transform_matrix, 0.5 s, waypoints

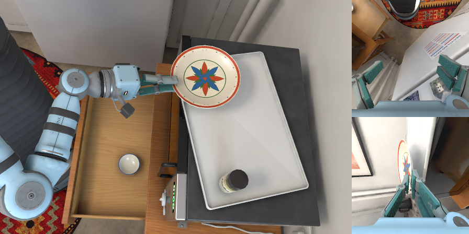R 409 -449 1122, 84 -47 -26, -25 8 -96, 4. L 539 84 1244, 0 0 -100, 0 100 0, 120. Camera 129 -647 1784, 32 17 -93, 73 -67 13
right matrix: -0.477 -0.252 0.842 0.409 -0.877 0.083 -0.472 -0.449 0.049 -0.964 -0.261 1.122; gripper: 0.004
left matrix: -1.000 0.000 0.000 0.539 0.000 1.000 0.002 0.084 0.000 0.002 -1.000 1.244; gripper: 0.120

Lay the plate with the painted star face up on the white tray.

right matrix: -0.664 -0.384 0.641 0.437 -0.746 0.289 -0.600 -0.533 0.045 -0.877 -0.479 1.128; gripper: 0.000
left matrix: -1.000 0.000 -0.002 0.538 0.000 1.000 0.001 0.085 0.002 0.001 -1.000 1.245
